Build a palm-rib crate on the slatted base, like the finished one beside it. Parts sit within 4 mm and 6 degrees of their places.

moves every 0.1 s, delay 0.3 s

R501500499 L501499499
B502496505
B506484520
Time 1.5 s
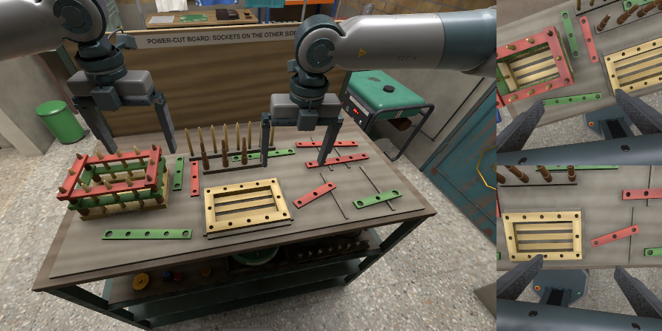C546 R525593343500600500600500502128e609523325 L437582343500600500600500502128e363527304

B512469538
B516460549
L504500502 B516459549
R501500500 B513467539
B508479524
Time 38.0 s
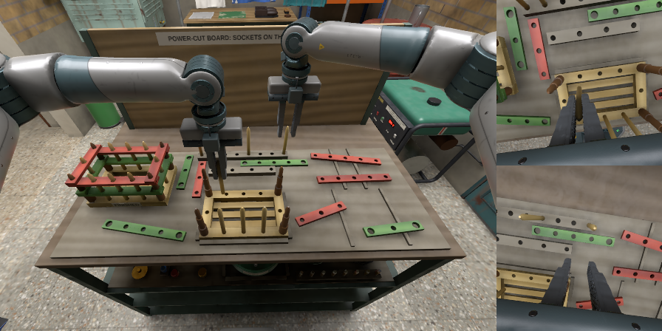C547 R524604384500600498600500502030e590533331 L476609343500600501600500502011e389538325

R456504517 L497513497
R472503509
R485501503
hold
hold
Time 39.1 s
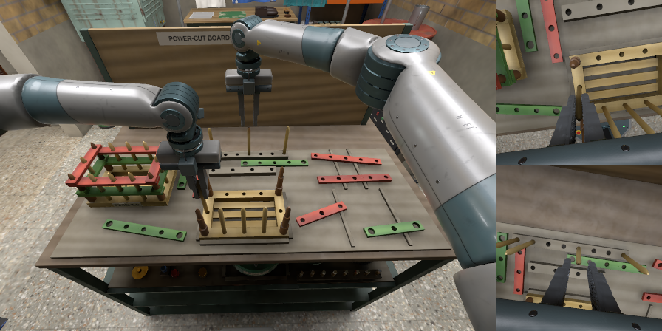C547 R497606399500600500600500503030e557536338 L466617334500600500600500502011e379543320

R498533498 L499510500
R499531498 L499512499
R499528497 L499513498
R499523497 L499513498
R499518498 L499512498
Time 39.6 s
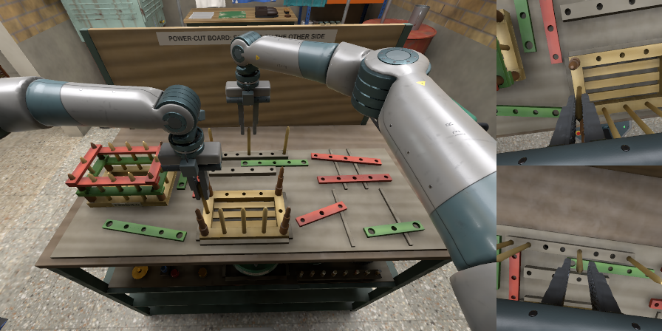C547 R497616399500600500600500502030e557541338 L466619335500600500600500502011e380544321

R499511498 L499508499
hold
hold
hold
hold
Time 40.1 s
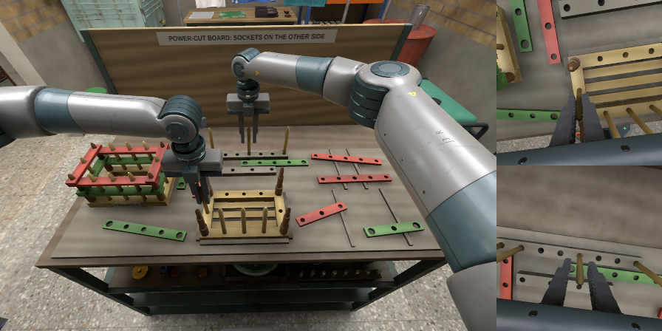C547 R497625399500600500600500502030e557547338 L466624335500600500600500502011e380547321

hold
hold
hold
hold
R499500498500500500470 L499501498500500500519
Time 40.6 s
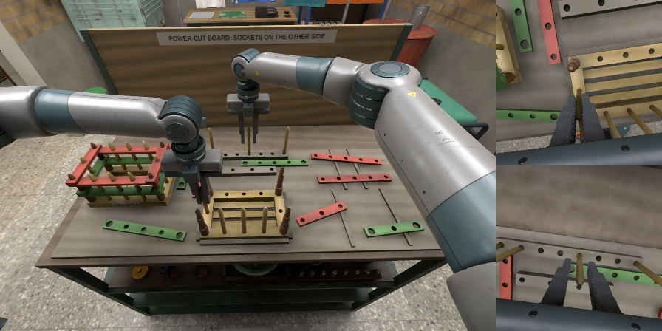C547 R497625399500600500600500502030e557547339 L466624335500600500600500502011e380547321

hold
hold
L499501499
R499488497 L499488499
R499466495 L499465499
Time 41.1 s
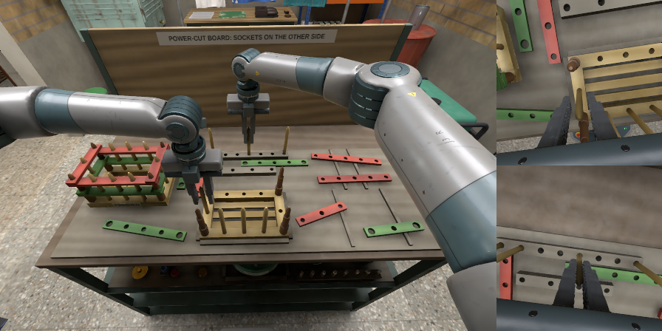C547 R497625399500600500600500502011e557547339 L466624335500600500600500502030e380547321

R500454482 L497445502
R501460461 L495436506e509463501
R502477441e538485495 L488448518e505471499
R503489432e540490494 L479469536
R503496429 L471491551
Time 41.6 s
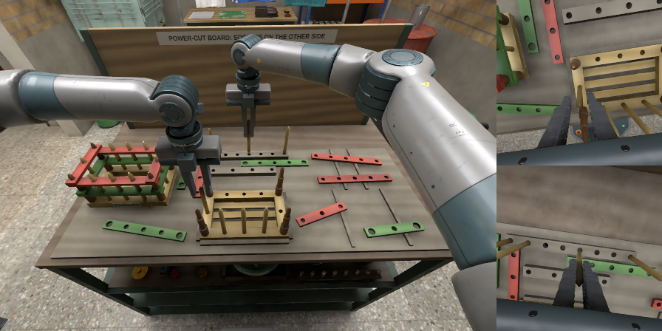C547 R497614396500600500600500502011e559542338 L466611335500600500600500502030e380541320

R503499429 L466503559
R506501429 L467507561
R513501429 L470508562
R523501433 L476509564e525510517
R535501439 L484509566e537507523
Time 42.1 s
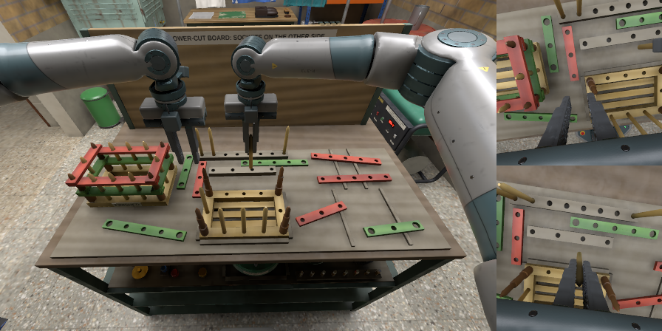C547 R499609368500600501600500502011e575533335 L456601354500600499600500502030e375535317

R543504448e555503481 L494509568
R548510456 L503509568
R540516467 L508508558
R524521480 L509507542
R509520491 L506504524
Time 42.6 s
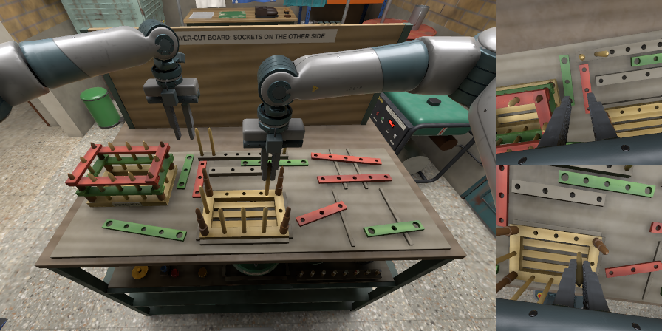C547 R513610342500600501600500502011e592531330 L449604383501600498600499502030e381537321

L502503511
L500502503
hold
R499501498
hold
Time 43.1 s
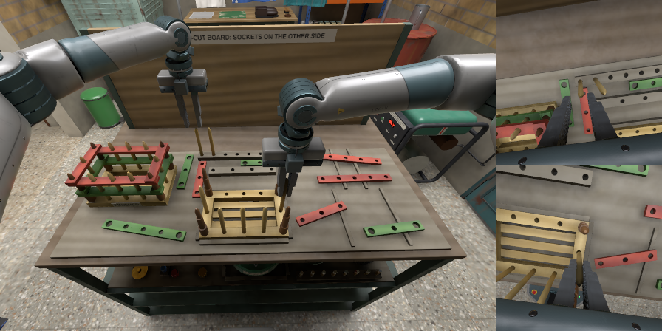C547 R521617336500600500600500502011e602535327 L451605398500600499600500502030e395539328

hold
R497501499 L500512499
R497503500 L500523499501500500500
R497506500 L500532499
R498509499 L499533499
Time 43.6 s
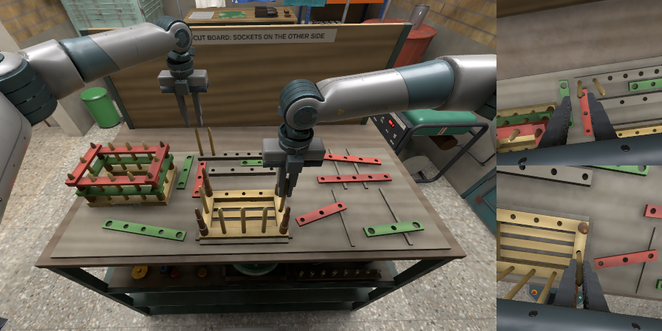C547 R521617336500600500600500502011e602535327 L452606398500600500600500502030e395539328

R498511498 L499531499e519518507
R498512498 L499528498
R498512498 L499523498
R498512499 L499519498
R499509499 L499512498
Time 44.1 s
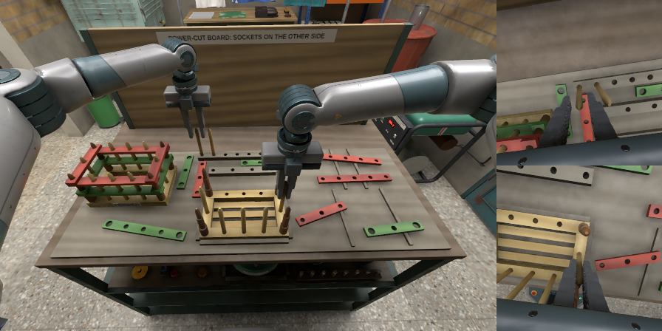C547 R521620336500600500600500502011e601537327 L452619398500600500600500502030e395546329

hold
hold
hold
hold
hold
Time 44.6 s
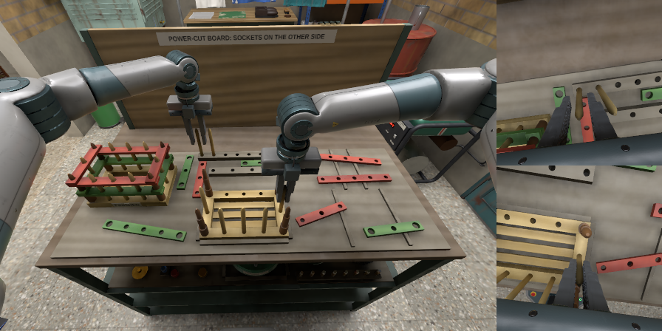C547 R521624336500600500600500502011e601540327 L452625398500600500600500502030e395549329

hold
hold
hold
hold
hold
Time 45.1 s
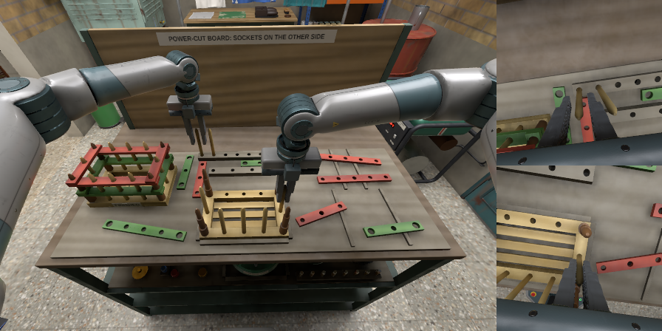C547 R521624336500600500600500502011e601540328 L452625398500600500600500502030e395550329

hold
hold
R498501498500500500519 L499501499500500500470
hold
hold
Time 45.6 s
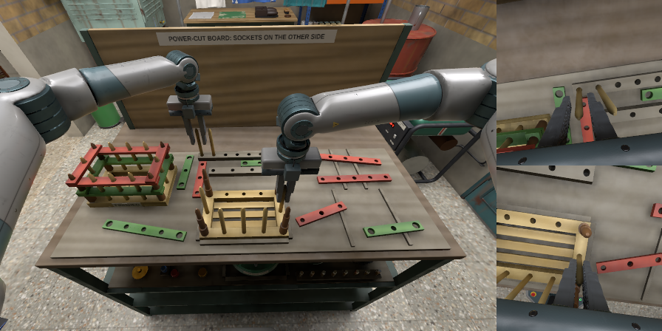C547 R521624336500600500600500502011e601540328 L452625398500600500600500502030e395550329

hold
R498496499 L499497498
R499478501 L499479498
R499459504 L501460495
R501447514e510474491 L509457480
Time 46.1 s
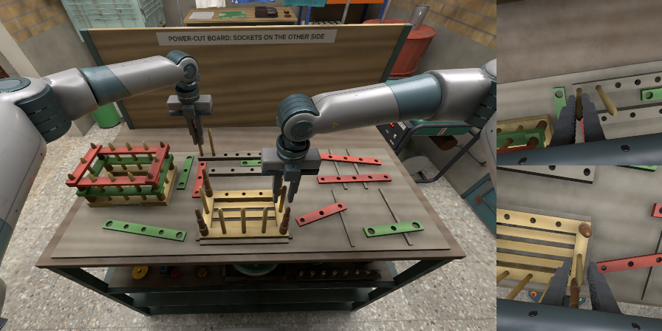C547 R521624336500600500600500502030e601540327 L452625398500600500600500502011e396550329

R503448526e508476492 L519467463e509483501
R505458540 L527482451e507490502
R507470550 L530491447e509494503
R508482557 L532498445e512500505
R509490561 L533501445e517500507
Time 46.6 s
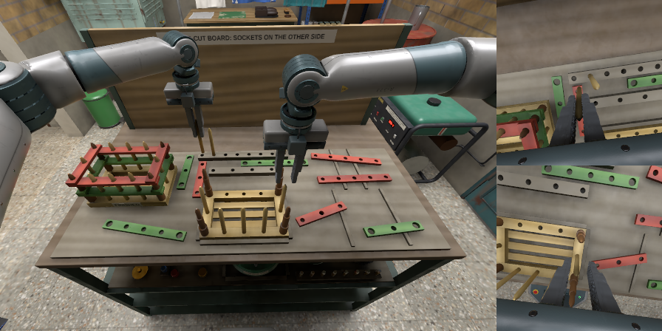C547 R522606342500600500600500502030e602531326 L457611391500600501600500502011e393543328

R509495562 L536501446
R509499562 L539501448
R509501562 L543500452
R509504562 L546502457
R509510561 L547508464
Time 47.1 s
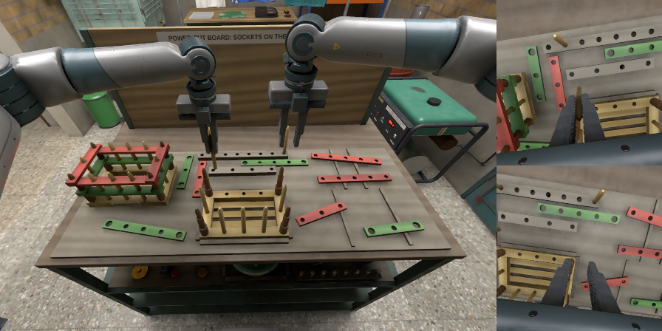C547 R526599368500600498600500502030e599528326 L471609368499600501600501502011e392539327

R509515557 L543516472
R506518543 L528520482
R503518526 L513520491
R500512511 L502514496
R499506502502499499500
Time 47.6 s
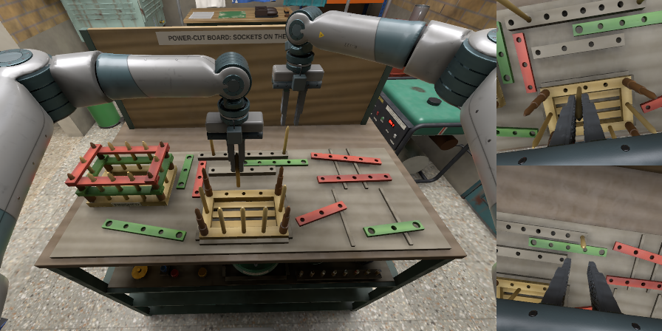C547 R530602395499600498600501502030e589532331 L491612353499600501600501502011e404539331

L499502498
R499501498
hold
hold
hold
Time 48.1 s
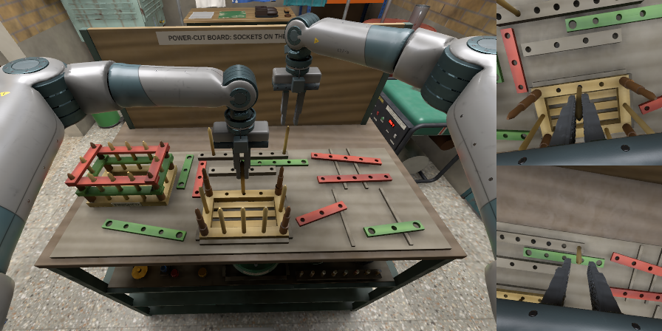C547 R531605399500600500600500503030e585535333 L493616351500600500600500502011e407543332

R497511498500501500500e494510503 L499501499
R497522498 L500503499
R498531498 L500507499
R498533499 L500510499e514508504
R499531499 L499512499e514509504
R499528498 L499512499e514510504
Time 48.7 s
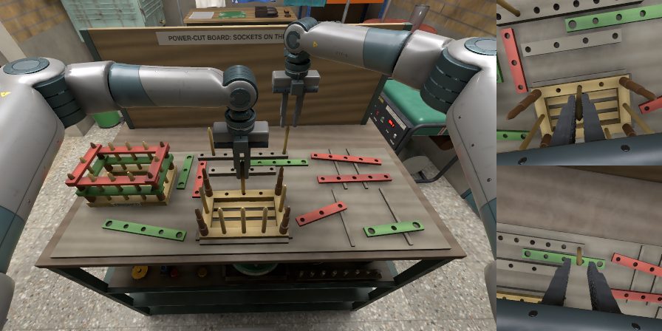C547 R531609400500600500600500502030e585536333 L493617351500600500600500502011e407543332

R498523498 L499512499e514512504
R499518498 L499512499e513511503
R498511498
hold
hold
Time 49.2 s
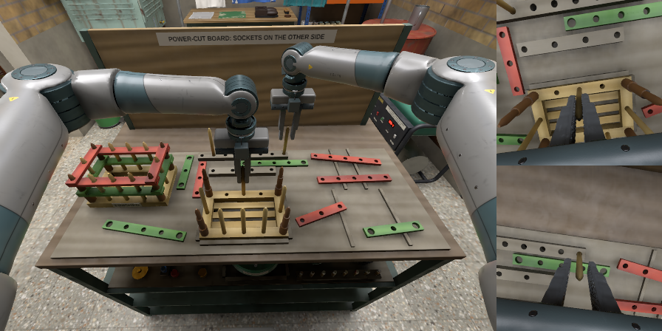C547 R531622400500600500600500502030e585543334 L493622351500600500600500502011e407546333

L499501498
hold
hold
hold
hold
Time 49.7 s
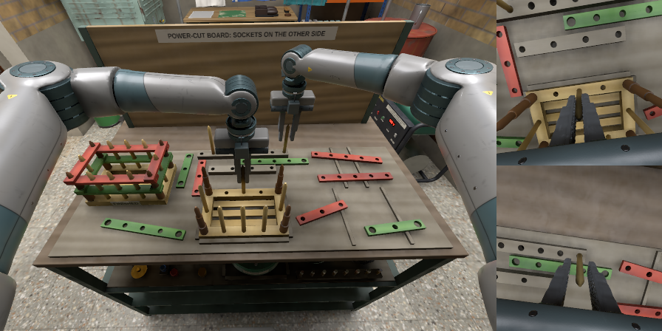C547 R530623400500600500600500502030e585544334 L493622352500600500600500502011e407544333

hold
hold
hold
hold
R499500498500500500470 L499501499500500500519
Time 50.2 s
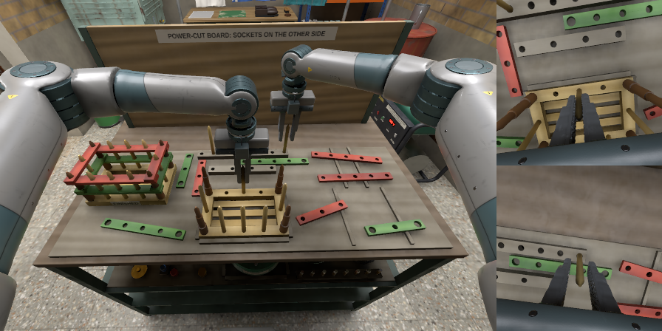C547 R530623400500600500600500502030e585544334 L493622351500600500600500502011e407544333

hold
hold
hold
L498487498
L498464498
